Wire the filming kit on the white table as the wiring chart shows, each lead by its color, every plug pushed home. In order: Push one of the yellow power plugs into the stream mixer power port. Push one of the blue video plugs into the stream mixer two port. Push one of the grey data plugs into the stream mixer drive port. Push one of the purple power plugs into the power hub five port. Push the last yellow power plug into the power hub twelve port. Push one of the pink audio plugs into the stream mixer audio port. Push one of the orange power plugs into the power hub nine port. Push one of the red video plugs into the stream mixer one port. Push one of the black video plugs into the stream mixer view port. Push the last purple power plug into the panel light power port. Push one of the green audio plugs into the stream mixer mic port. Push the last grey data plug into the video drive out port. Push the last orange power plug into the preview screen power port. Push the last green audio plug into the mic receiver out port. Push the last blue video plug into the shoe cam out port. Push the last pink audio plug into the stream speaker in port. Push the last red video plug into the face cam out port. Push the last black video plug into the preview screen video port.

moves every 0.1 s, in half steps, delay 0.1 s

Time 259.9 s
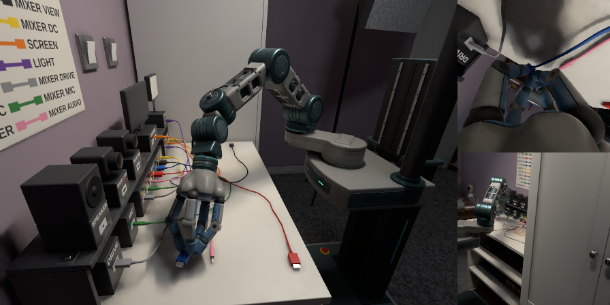C524 R483593341490574434598494479017t500475658i508500659m500511660r494500658e530510431

R492450507500522500500
R490448513500530500500t500521490i469500478m500465476r529500479
R487464514500534500500t500524487i464500472m500461470r533500474
R484472515500538500500t500527484i460500466m500456464r537500468
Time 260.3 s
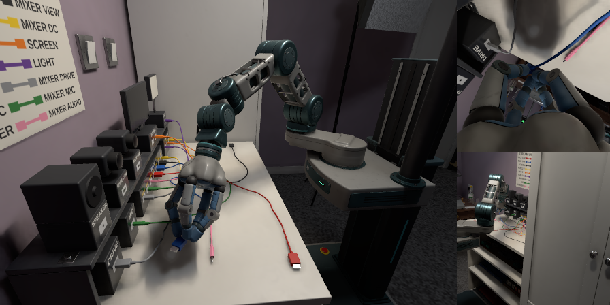C524 R481585343480574436593494463017t500475658i508500659m500511660r494500658e535504433

R487472514500538500500t500531481i456500460m500453458r541500462
R487472514502538501500t500534478i453500454m500450452r544500456
R485472513502538501500t500537476i451500449m500447446r547500451
R485472513500540500500
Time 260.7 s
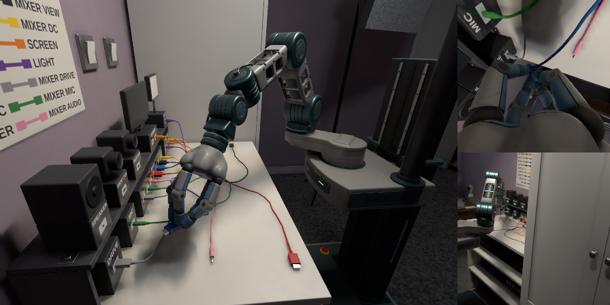C524 R478579347463574444579494439017t500475657i508500658m500511660r495500657e542499433

R485472513500540500500
R486472511502538501500
R485474513503538499500
R486472511501538498500
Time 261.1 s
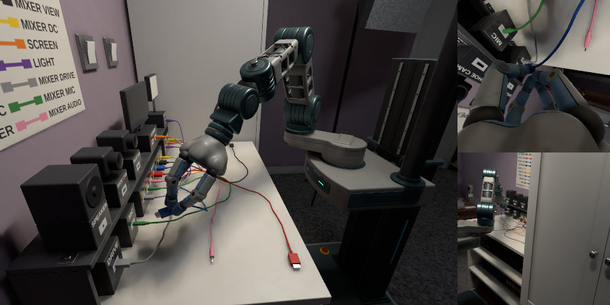C524 R474573350449575457559494419017t500475657i508500658m500510660r495500657e546496431

R485472513500540500500
R485472513502540501500
R484474510502538501500
R477476511502538501500e495518458
